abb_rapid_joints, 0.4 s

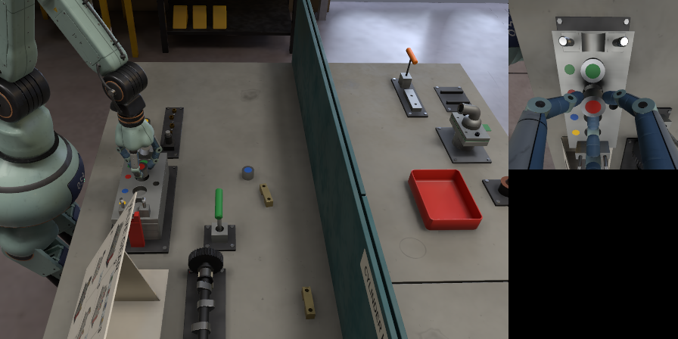R joints 27 2 132 5 40 0, 288 -150 124, 1 0 -100, 86 -51 1, 29, tips 0 -24 146, 20 12 146, -18 10 146. Torso joints 285. Base. Camera 499 -1082 977, 6 73 -68, 100 -6 3
MoveAbsJ [27.2,2.0,131.6,5.3,39.7,-0.5], vmax, fine, tool0;
g_MoveTo 29.3;
Set_thumb [0.0,-23.6,145.9];
Set_index [20.1,11.7,146.3];
Set_middle [-18.3,10.5,146.3];
Set_torso [285.4];
Set_base [0.0,0.0,0.0];

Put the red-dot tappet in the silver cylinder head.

MoveAbsJ [27.0,2.5,132.0,5.0,38.9,-0.1], vmax, fine, tool0;
g_MoveTo 14.7;
Set_thumb [0.0,-11.5,140.8];
Set_index [4.2,2.6,139.0];
Set_middle [-2.3,1.7,138.2];
